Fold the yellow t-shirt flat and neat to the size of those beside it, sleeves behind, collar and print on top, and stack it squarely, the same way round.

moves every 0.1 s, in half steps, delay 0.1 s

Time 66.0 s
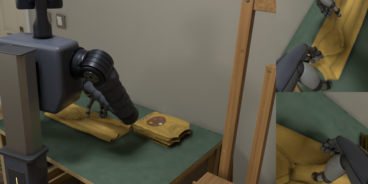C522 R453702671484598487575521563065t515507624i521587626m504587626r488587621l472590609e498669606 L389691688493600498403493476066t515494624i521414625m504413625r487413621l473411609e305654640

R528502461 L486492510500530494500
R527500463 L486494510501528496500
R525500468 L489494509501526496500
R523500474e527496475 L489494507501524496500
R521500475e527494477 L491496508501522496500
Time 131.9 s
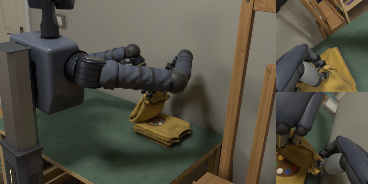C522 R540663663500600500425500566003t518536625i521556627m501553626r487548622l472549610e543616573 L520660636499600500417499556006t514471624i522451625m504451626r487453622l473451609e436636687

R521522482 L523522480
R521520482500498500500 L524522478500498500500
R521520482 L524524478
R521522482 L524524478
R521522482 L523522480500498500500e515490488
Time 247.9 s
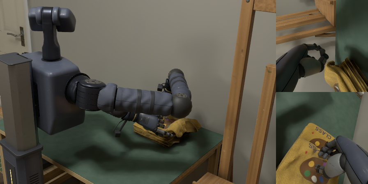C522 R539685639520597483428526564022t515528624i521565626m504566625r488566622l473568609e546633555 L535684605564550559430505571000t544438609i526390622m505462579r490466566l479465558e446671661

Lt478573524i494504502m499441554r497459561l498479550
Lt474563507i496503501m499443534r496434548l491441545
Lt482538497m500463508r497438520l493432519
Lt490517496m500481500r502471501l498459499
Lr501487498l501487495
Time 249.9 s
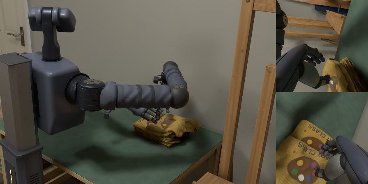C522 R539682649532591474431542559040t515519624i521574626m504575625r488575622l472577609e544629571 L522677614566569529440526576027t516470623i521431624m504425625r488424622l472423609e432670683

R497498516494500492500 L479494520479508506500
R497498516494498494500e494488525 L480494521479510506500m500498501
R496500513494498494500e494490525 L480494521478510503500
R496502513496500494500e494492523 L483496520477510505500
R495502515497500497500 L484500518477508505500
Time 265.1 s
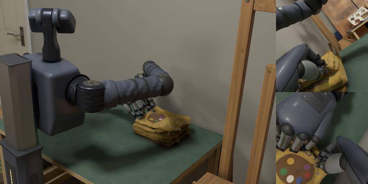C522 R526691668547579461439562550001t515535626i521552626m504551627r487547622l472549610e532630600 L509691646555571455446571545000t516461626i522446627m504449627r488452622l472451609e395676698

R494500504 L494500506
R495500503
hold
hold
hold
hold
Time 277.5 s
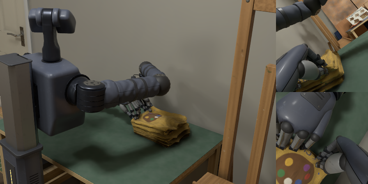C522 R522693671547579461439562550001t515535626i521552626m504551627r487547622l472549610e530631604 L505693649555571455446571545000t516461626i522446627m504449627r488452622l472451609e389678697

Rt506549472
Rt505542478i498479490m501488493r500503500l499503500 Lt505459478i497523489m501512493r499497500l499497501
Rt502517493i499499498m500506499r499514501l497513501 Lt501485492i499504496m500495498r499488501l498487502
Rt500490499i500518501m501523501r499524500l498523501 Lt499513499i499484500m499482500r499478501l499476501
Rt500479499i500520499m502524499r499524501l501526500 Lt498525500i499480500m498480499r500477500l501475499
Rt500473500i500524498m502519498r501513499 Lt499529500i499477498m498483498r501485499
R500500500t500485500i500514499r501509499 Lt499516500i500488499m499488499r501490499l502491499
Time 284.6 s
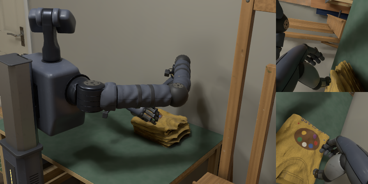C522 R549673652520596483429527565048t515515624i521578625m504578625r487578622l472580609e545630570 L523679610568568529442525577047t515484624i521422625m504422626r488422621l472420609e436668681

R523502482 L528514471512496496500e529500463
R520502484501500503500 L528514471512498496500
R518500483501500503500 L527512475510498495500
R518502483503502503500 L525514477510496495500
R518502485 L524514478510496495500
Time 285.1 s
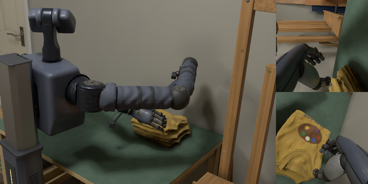C522 R555674648518597485429523567048t515515624i521578625m504578625r487578622l472580609e545630566 L532683603569561538440519578047t515484624i521422625m504422626r488422621l472420609e444669670

R515502486501500503500e502492488 L522512478509498497500
R515500488e501492490 L519510481508498496500
R512500489502500501500 L518508485508498496500
R511500491 L515508486507498498500
R509500492502502501500 L513508487505498497500
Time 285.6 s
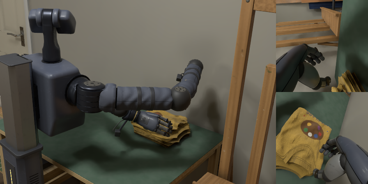C522 R559674644516598486429521567048t515515624i521578625m504578625r487578622l472580609e546630563 L537685599570556545438514578047t515484624i521422625m504422626r488422621l472420609e448669663

R506500496 L506506494
hold
hold
L500500500
L500500500
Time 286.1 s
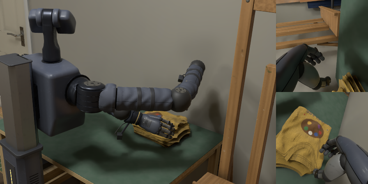C522 R560674643516598487430520568048t515515624i521578625m504578625r487578622l472580609e546630563 L539686597570554547438513577047t515484624i521422625m504422626r488422621l472420609e448669661

R498502499 L499498502496498499500
R497502501498498499500 L498498506492494497500
R499502502 L496498507489492496500
R499502504498500499500 L496498507487492494500
R499504504499500497500 L497498509484490492500
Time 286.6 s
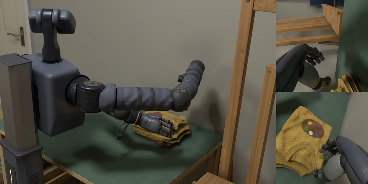C522 R560675644516598486429521567048t515515624i521578625m504578625r487578622l472580609e546630563 L538686599569556546435521573047t515484624i521422625m504422626r488422621l472420609e446673661

R499504504499500497500 L497498509482488492500
R497504503497500497500 L494498511482486492500
R497506503 L494496511482486492500
R497506503497498497500 L494496513480486491500e481520494
R499506504497498497500 L494498513478484491500e480522491
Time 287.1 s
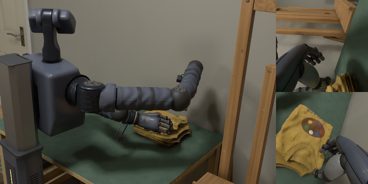C522 R560676644518597484430524567048t515515624i521578625m504578625r487578622l472580609e546630565 L537686601568558544429537560047t515484624i521422625m504422626r488422621l472420609e441680659

R499504504 L496498513476484490500e480524489
R499506504497500497500 L495498515476482490500e487516496
R499506504 L493496515476482490500e492506499
R498506506497498497500 L493496515476484490500e489512496
R496506505497498497500 L493496515474482489500e485518489
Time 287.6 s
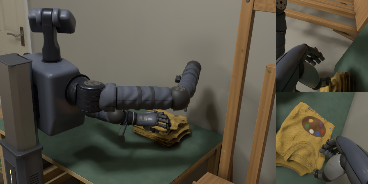C522 R559678645521596482430528565048t515515624i521578625m504578625r487578622l472580609e545630567 L536685605567562541426555538047t515484624i521422625m504422626r488422621l472420609e437684658

R496506505497498495500 L493496515474482489500e490512492
R499506504497500495500 L494496513476484490500e496504499
R499506504497500497500 L494498513476484490500e496508494
R499504504 L496498513476482490500e491512489
R497504503497500497500 L495496515478484491500e496506492
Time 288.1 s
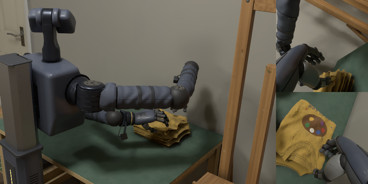C522 R559680647525595479430532564048t515515624i521578625m504578625r487578622l472580609e545630569 L534684609567565536428569510047t515484624i521422625m504422626r488422621l472420609e434687656

R497506503 L494496513479486493500e502498501
R498506506497498497500 L494498513479486493500e499502496
R499506504 L494498511482486492500e495506490
R499504504499500497500 L495498509484486492500e500502494
R499502502499500497500 L495498509485488493500e506496500
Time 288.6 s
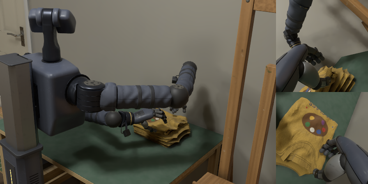C522 R559681648527593477430536562048t515515624i521578625m504578625r487578622l472580609e545630571 L532684612567566533434574487047t515484624i521422625m504422626r488422621l472420609e434688655

R499502502 L497498508485490495500e504496501
R499502502498500499500 L497498508487492496500e501500498
R497504501 L498498506491494497500
hold
hold
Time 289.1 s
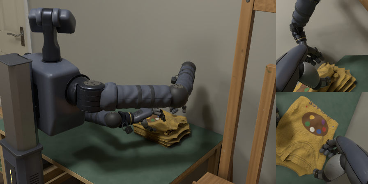C522 R558682648528593476431537562048t515515624i521578625m504578625r487578622l472580609e544630572 L532683614568567530439574473047t515484624i521422625m504422626r488422621l472420609e434687655

hold
L499504502
R499502502 L501506503
R499504502 L501508503
R500504500501498498500 L501508503
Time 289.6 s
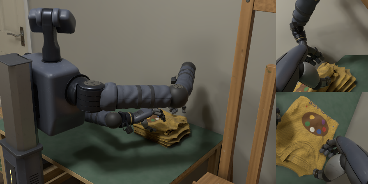C522 R558682648528593476431537562048t515515624i521578625m504578625r487578622l472580609e544630572 L532684614568567530439574473047t515484624i521422625m504422626r488422621l472420609e434688655

R498504499 L503510503
R498504499 L503510503
R498506499 L504510506501498498500
R499508502 L504510506
R499508502 L504510506
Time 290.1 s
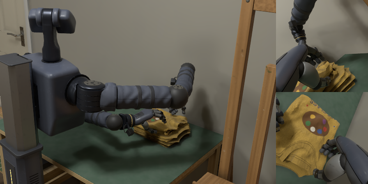C522 R558684648529593476431537561048t515515624i521578625m504578625r487578622l472580609e544631572 L533687615568566531439575473047t515484624i521422625m504422626r488422621l472420609e433688655

R497506501 L506510506
R498506499 L506510506
R498506499 L506508506
R497508501 L508508509
R497508501 L510506509
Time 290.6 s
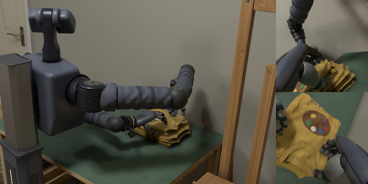C522 R558686648529593476430537561048t515515624i521578625m504578625r487578622l472580609e544632572 L535690618568566531439575473047t515484624i521422625m504422626r488422621l472420609e433688655

R499508502 L510506509
R499506502 L510506508
R497506501 L510506508
R498508499 L510502508
R498508499 L510502508
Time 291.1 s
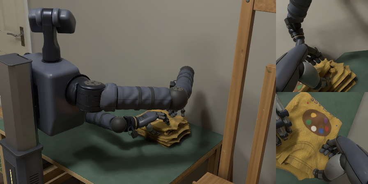C522 R557688649529593476430537561048t515515624i521578625m504578625r487578622l472580609e544633572 L538691620568566531439575473047t515484624i521422625m504422626r488422621l472420609e433688656

R498508499 L510500508
R497506501 L508498507
R499506502 L508498507e506492506
R499506502 L508500507e510488509
R500506500 L506500506e511486510
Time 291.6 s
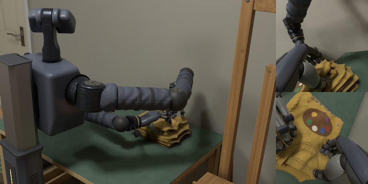C522 R557690649529593476430537561048t515515624i521578625m504578625r487578622l472580609e544634572 L540691622568566531439575473047t515484624i521422625m504422626r488422621l472420609e435686657

R498504499501500498500 L504500506e511486512
R498504499 L505500504e511486510
L505500504e508492507
R500502500 L503500503e503496503
hold
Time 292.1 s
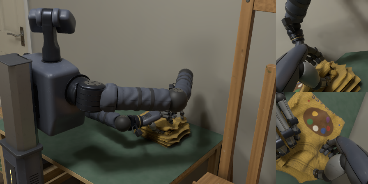C522 R557691649530593477431538561047t515515624i521577625m504578625r487578622l472580609e544634572 L542691623568566531439575473047t515484624i521422625m504422626r488422621l472420609e437683659

hold
Ri501501500 L500500500
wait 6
Ri499500500
hold
R499502502 Lt500495500i500505500m500506500r500504500l500506500
L502502501
R500502500 L503504499t500495500i500505500m500506500r500504500l500506500
R500504500 L503504499t500496500i500505500m500506500r500504500l500506500
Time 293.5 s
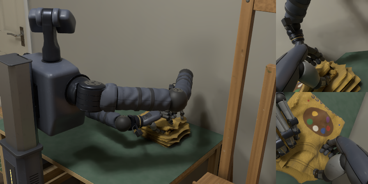C522 R557691649530593477431538562047t515515624i521577625m504578625r487578622l472580609e544635572 L542692623568566531439575473039t515480624i521426625m504427626r488425621l472425609e437683659

L504504499t500496500i500505500m500506500r500504500l500506500
R500502500 L504504499t500496500i500505500m500506500r500504500l500505500
R500502500i501501500 L503502499t500496500i500505500m500506500r500504500l500505500
R498504499 L503502499t500495500i500505500m500506500r500504500l500505500
L503504499t500495500i500505500m500506500r500504500l500505500
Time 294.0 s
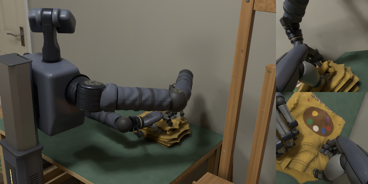C522 R557692649530593477431538562047t515515624i521577625m504578625r487578622l472580609e544635572 L543693623568566531439575473025t515475625i521434625m504436626r488431621l472433609e438683658

R500502500 L501502498t500495500i500505500m500506500r500504500l500505500
Lt500495500i500505500m500506500r500504500l500505500
Lt500495500i500505500m500506499r500504500l500505500
L498500499t500494500i500505500m500506499r500504500l501505500
Rm499500500 L499500497t500494500i500505500m500506500r500504500l501505500
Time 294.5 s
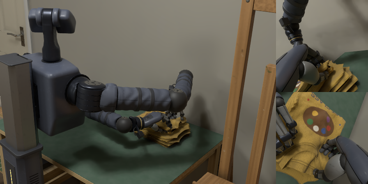C522 R557692649530593477431538562048t515515624i521578625m504578625r487578622l472580609e544635572 L543693622568566531439575473010t515468625i521441626m504445626r488437621l472441609e438683658

L499500497t500494500i500506500m500505500r500504500l500505500
Ri499501500 Lt500493499i500506499m500506499r500504500l500505500
L498500499t500491499i500507499r500504500l500505500
Lt500496499i500507499r500504500l500504500
Lm500503499r500504500
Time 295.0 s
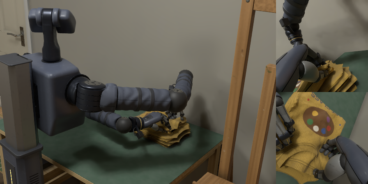C522 R557692649530593477431538561048t515515624i521578625m503578625r487578622l472580609e544635572 L543693622568566531439575473003t514466626i522447626m504449627r488444621l472450609e437683658

Rm501500500 Lt501486496m500506497r500509500
Lt503468488i498513494m501510495
Ri501501501 Lt506454477i497520489m501514492
Lt507451472i497524487m502516491
hold
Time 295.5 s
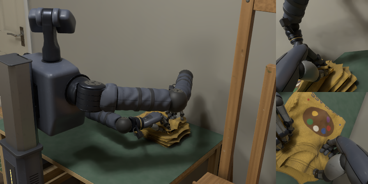C522 R557692649530593477431538561048t515515624i521578626m504578625r487578622l472580609e544635572 L543693622568566531439575473000t515463625i522448626m506448628r488453621l472451609e437683658

hold
Li497527486
Ri500500499 Lm503517490
Lt507453472
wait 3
Ri499500500
Rm499500500
hold
hold
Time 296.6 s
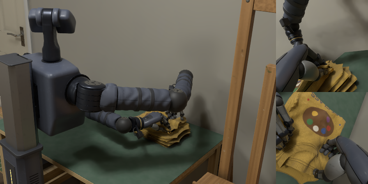C522 R557692649530593477431538561047t515515624i520578626m503578625r487578622l472580609e544635572 L543693622568566531439575473000t514462625i522447626m502448627r488453621l472451609e437683658

hold
Ri500501501
Rm501500500
hold
Ri501501500
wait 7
Ri500500499
hold
hold
hold
hold
hold
Ri500501501m499500501
hold
hold
Ri499500500
hold
hold
Rm500500499
Rm501500499
Ri501501500
hold
hold
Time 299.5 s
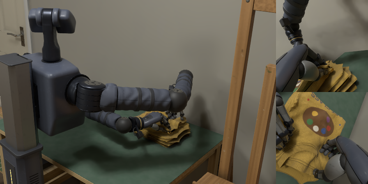C522 R557692649530593477431538562047t515515624i521578625m504577625r487578622l472580609e544635572 L543693622568566531439575473000t514462625i522447626m502448627r488453621l472451609e437683658

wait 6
R501500498 L501500498
L501498496
R503500499 L501498496
R503500497 L503498497497500501500
Ri499500500 L504498495
R503502497 L503498492
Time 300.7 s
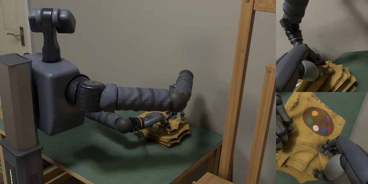C522 R557692648530593477431538561048t515515624i521578625m504578625r487578622l472580609e544635571 L543693621568567531439574472000t514462625i522447626m502448627r488453621l472451609e438683657

R503502497 L503498492
R504500495 L503498492
R504500495497502501500 L503498492
R504500495i501500500 L501500492
R503500497500500500500m499500501 L500500494e508492501
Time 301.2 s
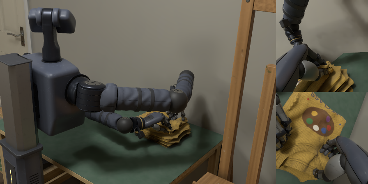C522 R558692647529593476431538562047t515515624i520578625m504578625r487578622l472580609e544635571 L544692619568567530439574472000t514462625i522447626m502448627r488453621l472451609e439683655

R503500497 L500500494e511488504
R504500495 L498500493e511488504
R504500495 L499500491e509488503
R504500495 L499500491e510488501
R504502495 L498500493e509488503
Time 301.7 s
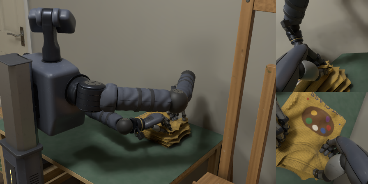C522 R559692646529593476431538562047t515515624i521578625m503578626r487578622l472580609e544635570 L544692617568567531439574472000t514462625i522447626m502448627r488453621l472451609e442680656

R503502497 L496500492e509488503
R503500497m501500499 L496500492e509488503
R503500497 L496502492e510490501
R501500496 L498502493e510490501
R501500496 L497502495e506494500
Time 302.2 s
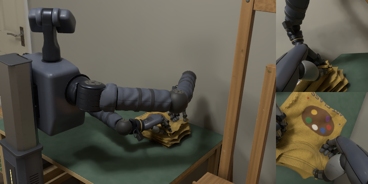C522 R560692645529593476431538562047t515515624i521578625m504578625r487578622l472580609e544635569 L543693615568567530439574472000t514462625i522447626m502448627r488453621l472451609e444677657

R503500497 L497502495e503498499
L497500495e504496499
R501500498 L497500497e506492502
Ri499499500 Le504494501
hold
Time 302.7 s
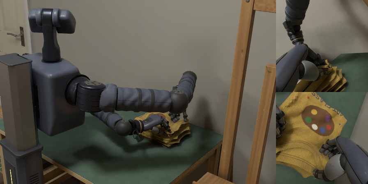C522 R560692645529593476431538562048t515515624i521578625m504578625r487578622l472580609e544635569 L542693614568567531439574472000t514462625i522447626m502448627r488453621l472451609e445675657

hold
hold
hold
hold
hold
Ri501501500
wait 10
Ri499500500
Ri499500500
Ri499500501
Ri500500501
hold
hold
hold
hold
Ri500500499
hold
hold
hold
hold
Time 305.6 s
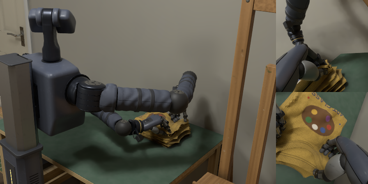C522 R560692645529593476431538562047t515515624i521578625m504578625r487578622l472580609e544635569 L542693614568567531439574472000t514462625i522447626m502448627r488453621l472451609e445675657

hold
hold
Ri501501500
hold
hold
hold
hold
hold
Ri499500500
hold
Ri499499500
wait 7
Ri501500500
Ri501501501
hold
hold
hold
hold
hold
Ri500500499
hold
Ri499500499
hold
hold
hold
hold
hold
Ri500500501
hold
hold
hold
Ri501500500
hold
hold
hold
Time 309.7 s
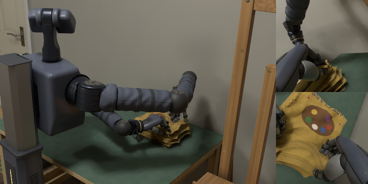C522 R560692645529593476431538562047t515515624i522578626m504578625r487578622l472580609e544635569 L542693614568567531439574472000t514462625i522447626m502448627r488453621l472451609e445675657

L498498499t506461479i497521490m503512493r499496501l499497501
Lt502487493i499500498m501494498r499485502l498486502
Ri499500499 L500498500t500514499i499480500m500484499r499476501l500475501e496508494
L500496500t500522500i499480500m498481499r499473501e496508494
Lt500526500i499479498m500483498r501484499e497506497
R500500500 L500498500t500513500i500491499m500490499r501494498l501493498
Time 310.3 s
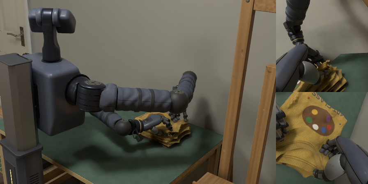C522 R560692645529593476431538562047t515515624i521578625m504578625r487578622l472580609e544635569 L542692614568567531439574472038t515480624i521426626m504428626r487424623l472426610e444677656

L500500500500502500500t500503500i500498500e492510497
L499500497e489514496
L497500497500502500500e489514496
Ri501500500 L497498497500504500500t500499500e488514498
Ri501500501 L497498497500504500500e489512501
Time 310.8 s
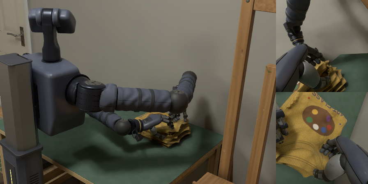C522 R561692645529593476431538562047t515515624i521578625m504578625r487578622l472580609e544635569 L542692613568567529438574473044t515482624i521424626m504424625r487424621l472422609e442680656

L495496496500504500500e493506502
L495496496500504500500
L494498494500506500500
L492498491500506500500
L492496491500506500500
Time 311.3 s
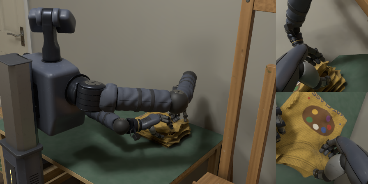C522 R561692645529593476431538562047t515515624i521578626m504578625r487578622l472580609e544635569 L541691612569567526437574476043t515482624i521424626m504424625r487424621l472422609e440681657

Ri499500500 L490496491500508500500e488512504
R500494500 L487496489500510500500e482518503
R500486500 L485494489500510500500e482516503
R498482499 L485492489501508498500e487508506
R497478501 L483494488500508500500
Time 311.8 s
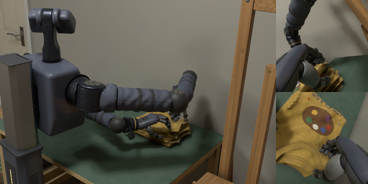C522 R560690645529593476431538562048t515515624i520578626m504578625r487578622l472580609e545634569 L537690608571567520436574482043t515482624i521424626m504424625r487424621l472422609e437684658

R499474502 L485494489500508500500
R497472501 L488490492500508500500
R497470501503502503500 L487488496500508500500
R498470499506502506500 L487488496500508500500
R499470497508502509500 L489486496500506500500
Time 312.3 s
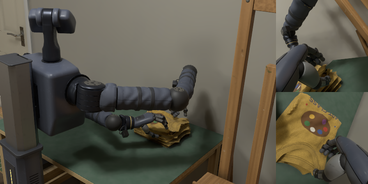C522 R560683645527593477431536563048t515515624i520578626m504578625r487578622l472580609e545632568 L534688606573567515434574486043t515482624i521424626m504424625r487424621l472422609e435684661

R499470497508502509500 L490486499500506500500
R499472497508502509500 L492486499
R499478497506500506500 L492486499500504500500
R499482497504500506500 L492488499500504500500
R499486497503500505500 L494492500
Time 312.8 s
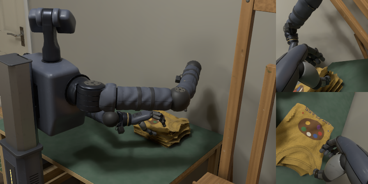C522 R559676645520597483429526565048t515515624i520578626m504578625r487578622l472580609e545631565 L531684605573567512434574490043t515482624i521424626m504424625r487424621l472422609e434683664

R498492499 L497496501500502500500
L499498502
hold
R500500500
R500500500t500504500i501495499m500497500r500495500l500497500 Lt500496500i500506499m500504500r500504500l500506500
